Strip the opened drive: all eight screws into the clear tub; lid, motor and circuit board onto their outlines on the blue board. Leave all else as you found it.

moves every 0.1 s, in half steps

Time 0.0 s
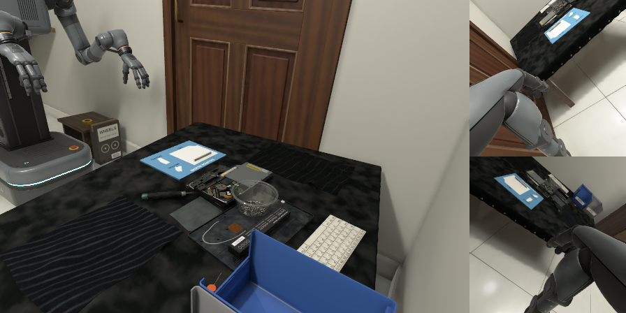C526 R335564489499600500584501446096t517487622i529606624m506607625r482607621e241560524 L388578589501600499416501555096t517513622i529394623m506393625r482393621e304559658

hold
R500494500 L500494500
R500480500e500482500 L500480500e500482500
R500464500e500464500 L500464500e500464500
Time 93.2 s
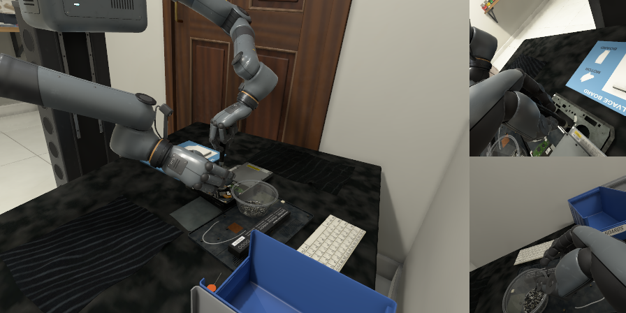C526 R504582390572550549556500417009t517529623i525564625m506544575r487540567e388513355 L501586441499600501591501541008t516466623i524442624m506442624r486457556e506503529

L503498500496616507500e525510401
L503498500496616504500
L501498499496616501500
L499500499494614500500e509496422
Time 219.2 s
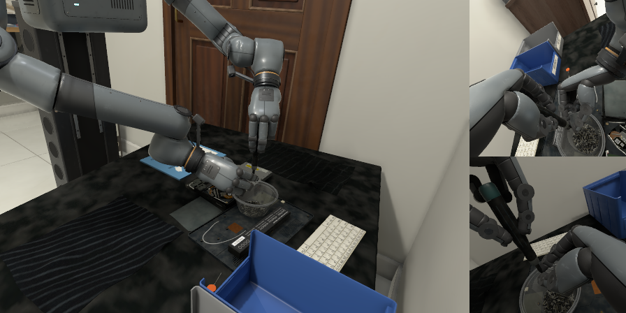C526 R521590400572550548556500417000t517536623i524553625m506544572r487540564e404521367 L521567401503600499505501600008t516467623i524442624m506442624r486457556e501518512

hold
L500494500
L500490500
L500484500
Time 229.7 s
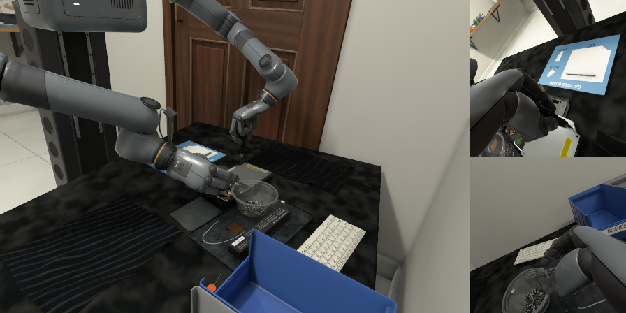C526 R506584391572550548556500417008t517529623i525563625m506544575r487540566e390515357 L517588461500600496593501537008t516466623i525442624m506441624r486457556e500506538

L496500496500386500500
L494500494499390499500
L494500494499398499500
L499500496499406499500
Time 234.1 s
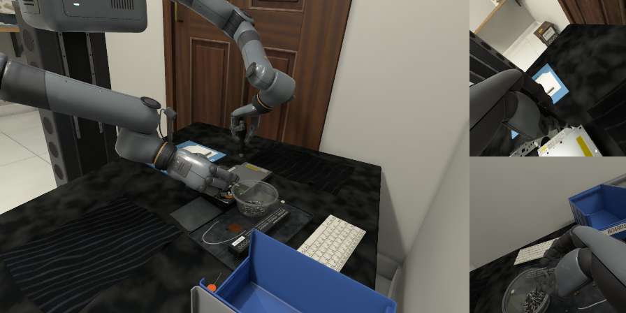C526 R506584390572550548556500417008t517529623i525563625m506544575r487540566e390515357 L518588460496600499576502435008t516466623i525442624m506441624r486457556e509505518

L500496500
hold
hold
L500502500
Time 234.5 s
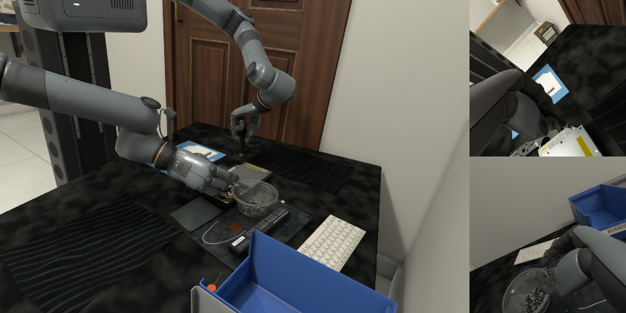C526 R506584391572550548556500417008t517529623i525563625m506544575r487540566e390515357 L518587460496600499576502435008t516466623i525442624m506441624r486457556e509505518

hold
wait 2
L499498501
L499496501
L500498500
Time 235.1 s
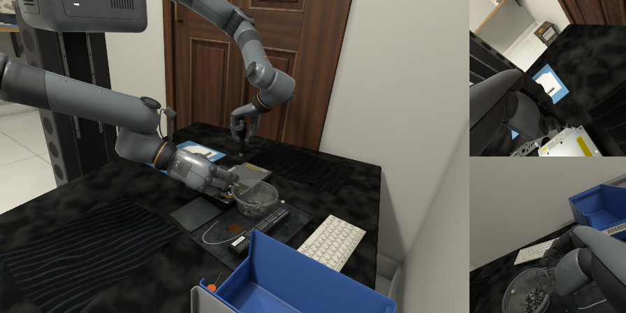C526 R506584391572550548556500417008t517529623i525563625m506544575r487540566e390515357 L518587461496600499576502435008t516466623i525442624m506441624r486457556e509505518

L500502500
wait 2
L500500500
hold
L500500500500496500500
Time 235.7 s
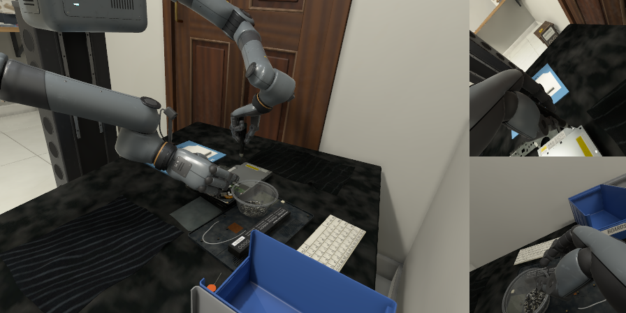C526 R506584391572550548556500417008t517529623i525563625m506544575r487540566e390515357 L518588461496600499576502435008t516466623i525442624m506441624r486457556e508505518

L500502500500480500500
L497504500501460499500t507464483
L499502501501430499500e495496534
L499502501500406500500
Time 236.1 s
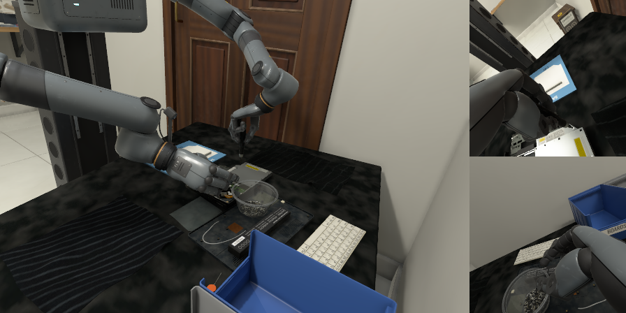C526 R506584390572550548556500417008t517529623i525563625m506544575r487540566e390515357 L517588460497600499589502454008t517466623i525442624m506441624r486457556e508505521

L497500503500396500500
L497500503499392499500
L499500501499392499500
L497500500500394500500e467472579
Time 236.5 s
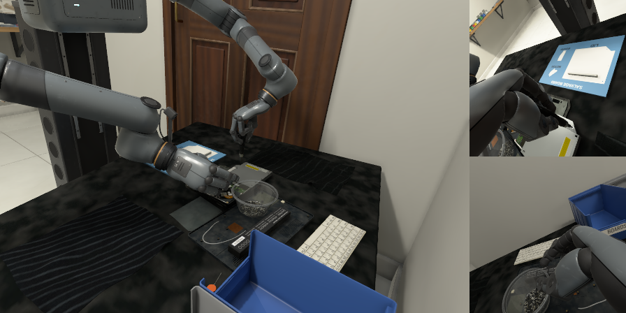C526 R506584391572550548556500417008t517529623i525563625m506544575r487540566e390515357 L517588461500600497592502539008t517466623i525442624m506441624r486457556e502503538

L494500497500394500500
L496500496500394497500
L496500496500404497500
L494500494499414499500e459492547
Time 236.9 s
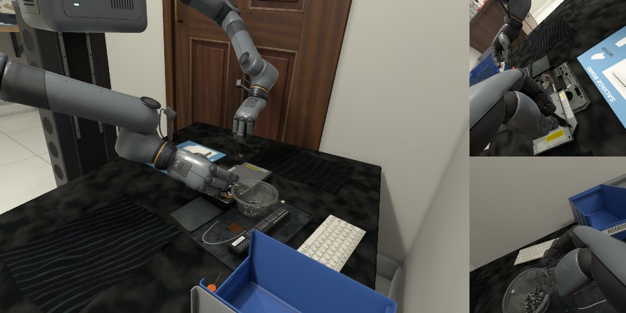C526 R506584391572550548556500417008t517529623i525563625m506544575r487540566e390515357 L516588460502600499539500592008t517466623i525442624m506442624r486457556e495495552

L499500496497422500500e444524543
L504500501497426500500
L504500504497422497500e397584531
L504502504499414496500
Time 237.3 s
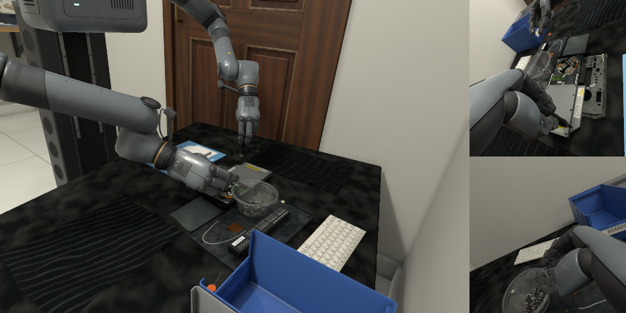C526 R506584391572550548556500417008t517529623i525563625m506544575r487540566e390515357 L517587459502600499482502598008t517466623i525442624m506442624r486457556e480505560

L503502506500404497500t505464483m500518490e341634479
L499502499500396497500
L497502494503392497500
L497502494503390497500
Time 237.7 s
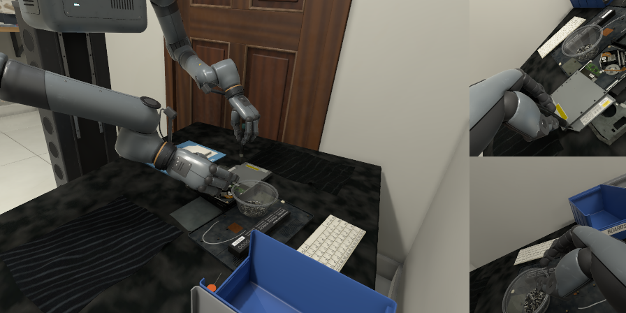C526 R506584391572550548556500417008t517529623i525563625m506544575r487540566e390515357 L517587459502600500420502560008t517466623i525442624m506442624r486457556e447532549

L499502496503390497500e410566372
L500504497503394497500e457544384
L503498497503410497500e505528421
L503492500501432499500e528516452
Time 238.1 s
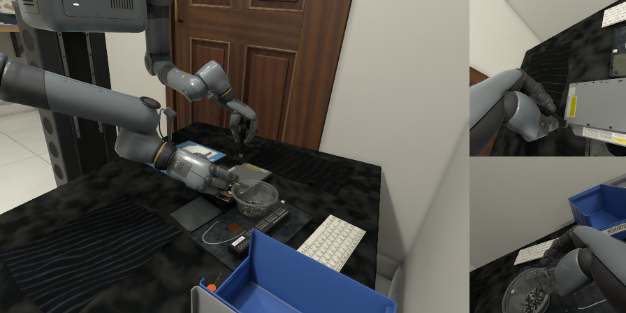C526 R506584390572550548556500417008t517529623i525563625m506544575r487540566e390515357 L517587459502600502400502494008t517466623i525442624m506442624r486457556e437543526

L501490499501488501500e525500503
L500492497503556503500e527480563
L499496499503598506500e539462603
L501498499501610507500t504464483
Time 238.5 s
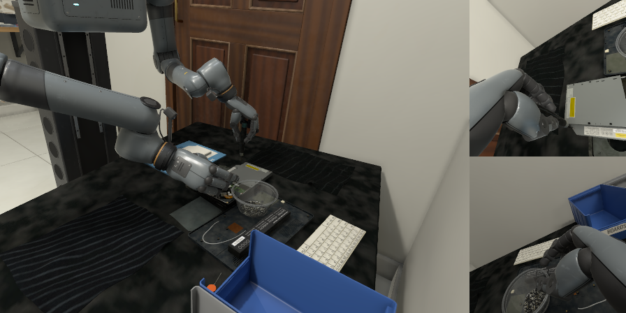C526 R506584390572550548556500417008t517529623i525563625m506544575r487540566e390515357 L517585459500600504401500514008t517466623i525442624m506442624r486457556e444539536

L503498500499610507500e580430607
L501498501496610507500
L503496503494604506500
L509496506494594503500e625384553
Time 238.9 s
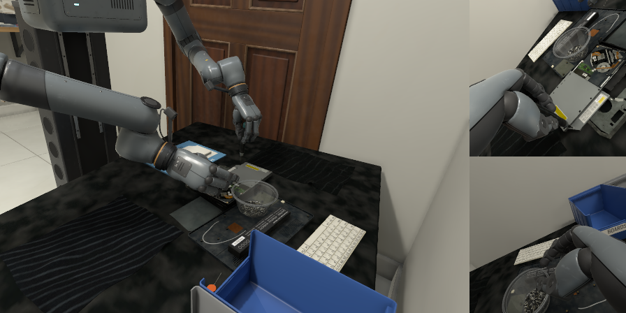C526 R506584391572550548556500417008t517529623i525563625m506544575r487540566e390515357 L517586459499600504442497582008t517466623i525442624m506441624r486457556e464522556

L510496507494588503500e628378524
L506496500496588504500e619390493
L498494490496586504500
L496494490496586504500
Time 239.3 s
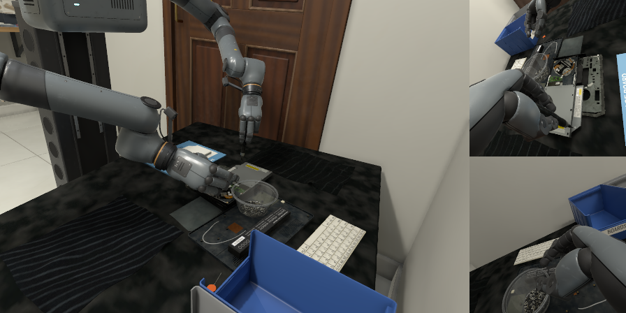C526 R506584391572550548556500417008t517529623i525563625m506544575r487540566e390515357 L518586459499600502505498600008t517466623i525442624m506441624r486457556e488500556

L493496493494588506500
L496498499494596506500
L501500504494604506500
L506500506494610506500
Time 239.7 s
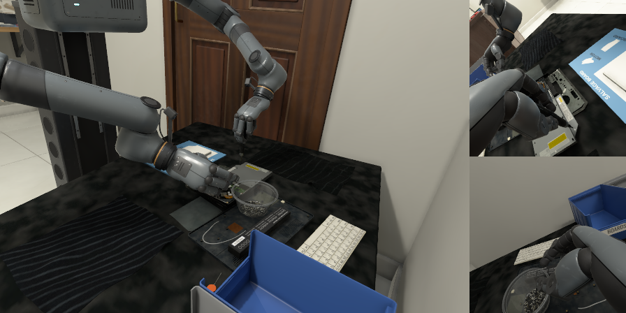C526 R506584391572550548556500417008t517529623i525563625m506544575r487540566e390515357 L517587459497600500568502573008t517466623i525442624m506441624r486457556e498502545

L506500503494610506500
L503498500496610504500
L500498500496610501500e535504416
L500498500496610501500
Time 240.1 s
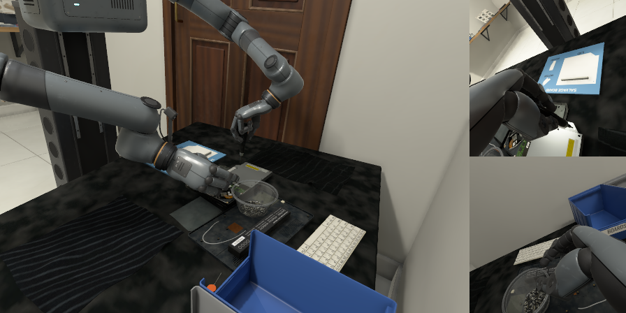C526 R506584391572550548556500417008t517529623i525563625m506544575r487540566e390515357 L518587460495600499600505499008t517466623i525442624m506441624r486457556e505506527

L500498500496608499500
L497500500497590497500
L496504501497560497500e510494479
L497504500497532497500
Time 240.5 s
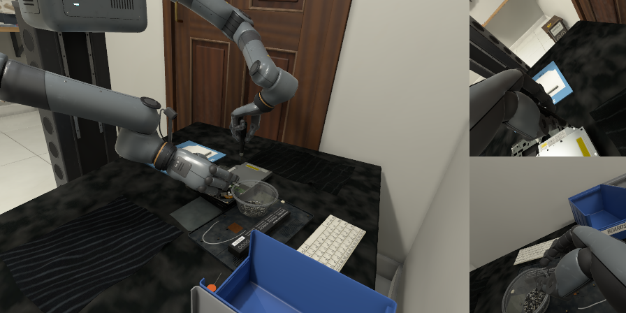C526 R506584390572550548556500417008t517529623i525563625m506544575r487540566e390515357 L518587460496600499580503440008t517466623i525442624m506441624r486457556e508505518

R501500501 L500502503500512497500
L500502503
R499500499 L500502500
hold
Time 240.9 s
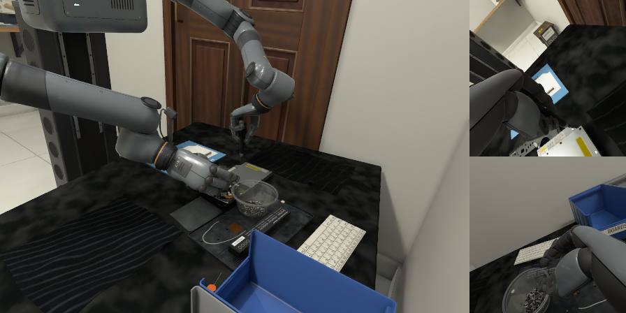C526 R507584391572550548556500417008t517529623i525563625m506544575r487540566e390515357 L518588461497600500576502435008t517466623i525442624m506441624r486457556e508505518

hold
hold
L499498499
L499496499
L500496497
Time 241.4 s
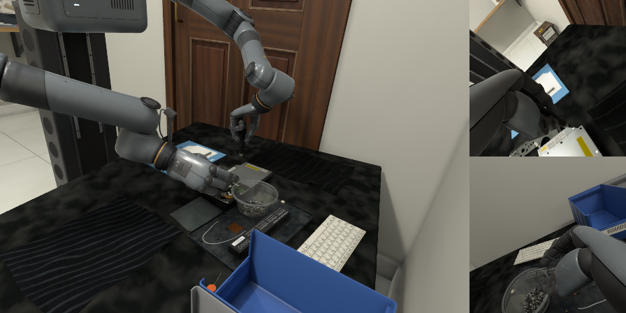C526 R506584390572550548556500417008t517529623i525563625m506544575r487540566e390515357 L518587460497600500576502435008t517466623i525442624m506441624r486457556e508505518

L500498497
L500502497
L500504500
hold
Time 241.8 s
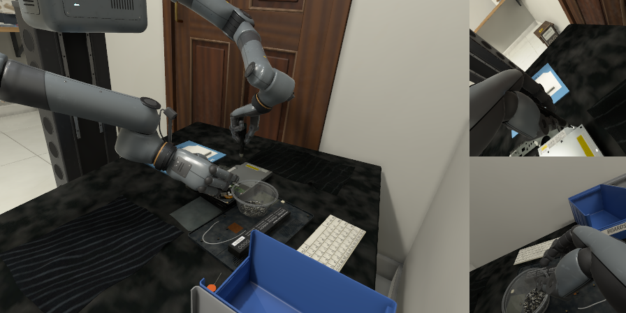C526 R506584390572550548556500417008t517529623i525563625m506544575r487540566e390515357 L518588460497600500576502435008t517466623i525442624m506441624r486457556e508505517

hold
hold
L500502503497482500500
L500504506497458500500
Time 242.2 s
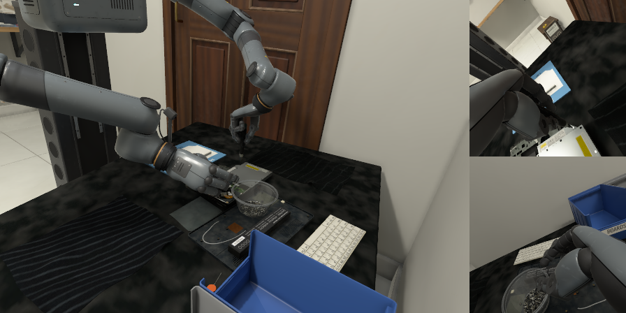C526 R506584390572550548556500417008t517529623i525563625m506544575r487540566e390515357 L518588460497600498582501443008t517466623i525442624m506441624r486457556e508505518

L499502504499430499500
L499502504500406500500
L497502503500394500500
L499502501500392500500
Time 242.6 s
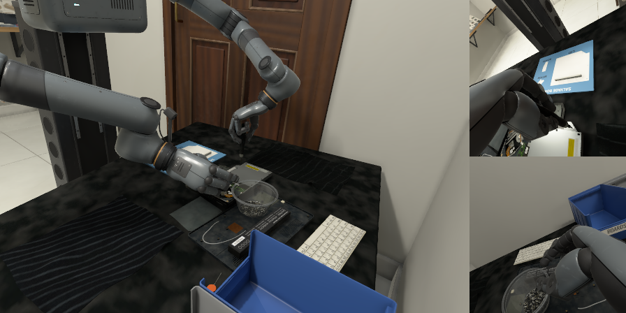C526 R506584390572550548556500417008t517529623i525563625m506544575r487540566e390515357 L517588461499600497600501510008t517466623i525442624m506441624r486457556e505505530

L497500500500394500500t504464482e467484579
L496500499499394499500
L494500497499394499500
L494502497500394500500e462466570
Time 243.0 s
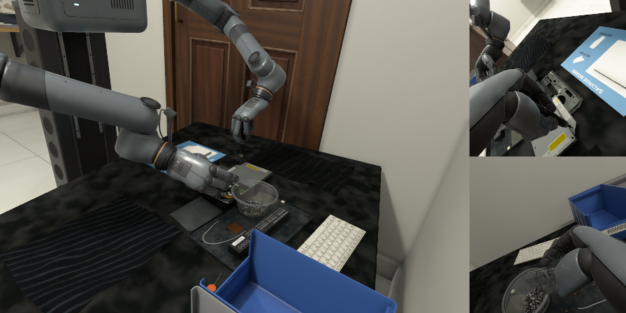C526 R506584390572550548556500417008t517529623i525563625m506544575r487540566e390515357 L516588460502600498563501578008t516466623i525442624m506441624r486457556e497501547

L496502496501402499500
R500500500 L496502493499412499500e455496548
L499500496499420499500e438528543
L503500503499422499500
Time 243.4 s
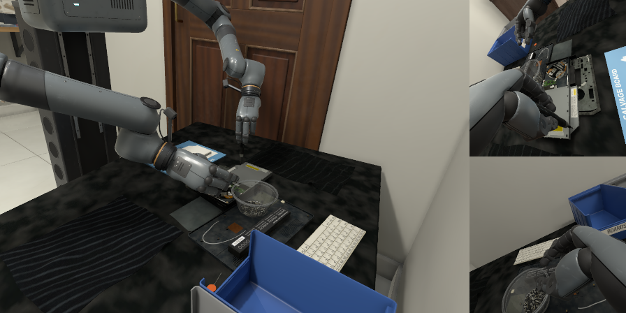C526 R506584390572550548556500417008t517529623i525563625m506544575r487540566e390515357 L516587460503600500502500600008t516466623i525442624m506441624r486457556e487500557

L504502504497422497500e400580525
L504502504497416497500
L501500501500404497500
L497500497501396499500
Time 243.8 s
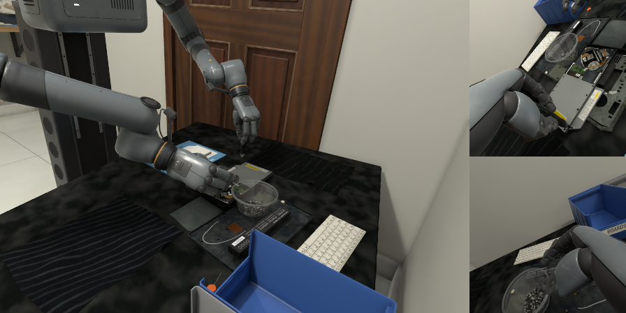C526 R506584391572550548556500417008t517529623i525563625m506544575r487540566e390515357 L517587460503600501440501580008t516466623i524442624m506441624r486457556e463521558

L497500494501394499500
L499500493503392497500
L500502494503392497500
L499502496503392497500e455546383
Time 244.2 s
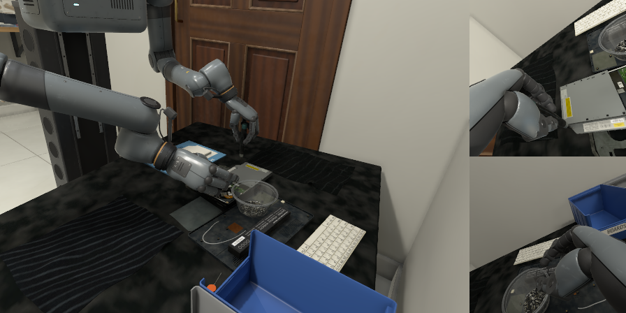C526 R506584390572550548556500417008t517529623i525563625m506544575r487540566e390515357 L517587459501600503401501513008t516466623i524442624m506441624r486457556e438540535

L500498497501408499500e504526422
L503492500501432499500e532514456
L503490500503490500500e537498511
L500492497503556503500e537478570
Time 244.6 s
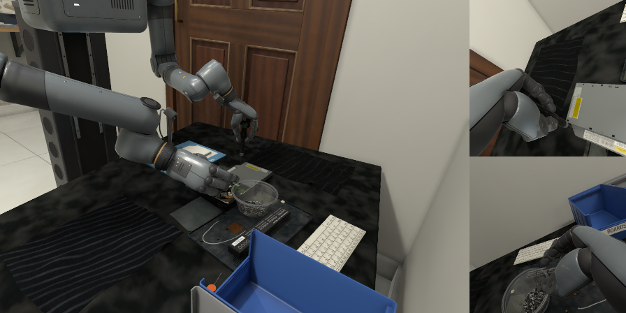C526 R506584390572550548556500417008t517529623i525563625m506544575r487540566e390515357 L518586459500600504401501486008t516466623i524442624m506441624r486457556e441543526

L499496496500596506500e543458604
L500496497499608507500
L501498499499610507500
L503498500497610506500e598410594
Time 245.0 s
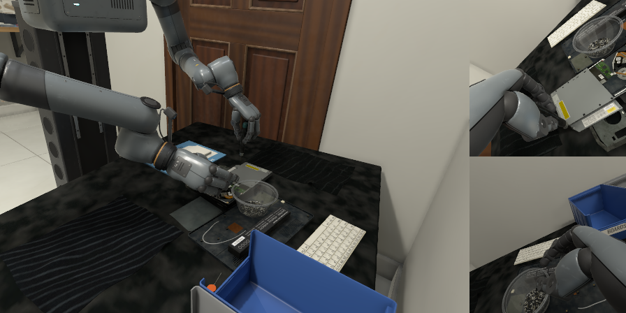C526 R506584391572550548556500417008t517529623i525563625m506544575r487540566e390515357 L517586458500600505415497552008t516466623i524442624m506441624r486457556e453532548

R500500500 L504496504496606504500
L507496507494598506500
L509496506494592506500
L504496499496586504500
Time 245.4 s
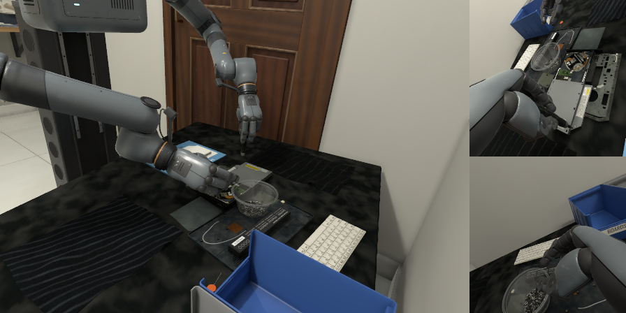C526 R506584391572550548556500417008t517529623i525563625m506544575r487540566e390515357 L518586460500600503481497598008t516466623i524442624m506441624r486457556e479508559

L499496493496582504500
L496496493496582504500
L494496494493584504500
L496496496494590506500
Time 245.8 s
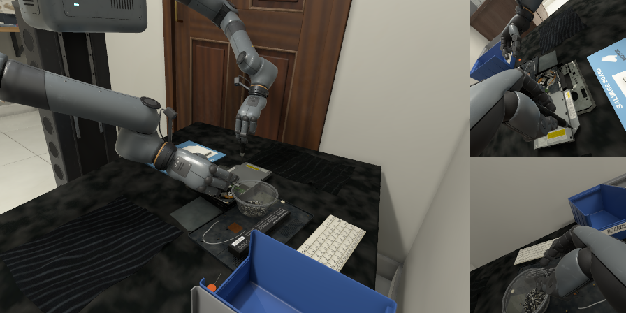C526 R506584391572550548556500417008t517529623i525563625m506544575r487540566e390515357 L517586459499600501542499591008t516466623i525442624m506441624r486457556e495497552

L501498501494598506500
L504500504494608506500
L503500503494610506500
L503498500496610504500e539518412
